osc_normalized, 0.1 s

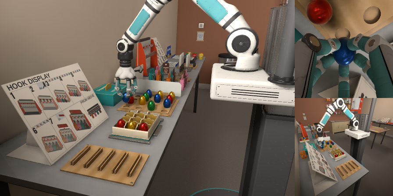R 596 -90 87, 0 0 -100, 2 100 0, 31, tips 0 -22 147, 21 -7 147, 14 19 147, -14 19 147, -22 -7 147. Base. Camera 170 1031 467, 25 -91 -32, -96 -27 1

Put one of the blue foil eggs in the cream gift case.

[-0.035, 0.099, 0.078, 0.000, 0.000, 0.000, 0.81, 0.000, 0.000, 0.000, 0.000, 0.000, 0.000, 0.000, 0.000, 0.000, 0.000, 0.000, 0.000, 0.006, 0.000, -0.003, 0.000, 0.000, 0.000]
